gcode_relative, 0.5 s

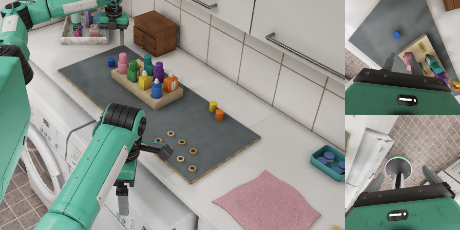R 470 -171 305, 0 0 -100, 0 -100 0, 110. L 315 768 158, 0 -1 -100, 100 -8 0, 45. Base. Camera 572 -866 1101, 0 78 -63, 100 3 3

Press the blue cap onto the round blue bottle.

T2 G91 G1 X-22.7 Y33.4 Z-68.5 A0.1 B-0.1 C0.0 S44.6
